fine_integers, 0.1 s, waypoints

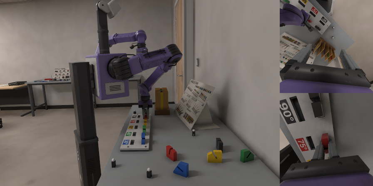R 305 -6 49, -1 1 -100, 86 -51 -1, 18. L 386 175 408, 0 0 -100, 0 100 0, 94. Base. Camera -276 -1160 472, 42 89 -19, 90 -43 -5
30534,-589,4929,-27192,-15561,19,1766,38590,17538,40775,-28,31404,0,9400,0,0,0

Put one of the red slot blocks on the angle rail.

30544,-581,4819,-27318,-15466,-5,3966,38620,17555,40750,-26,31405,3,9400,-30,1,3
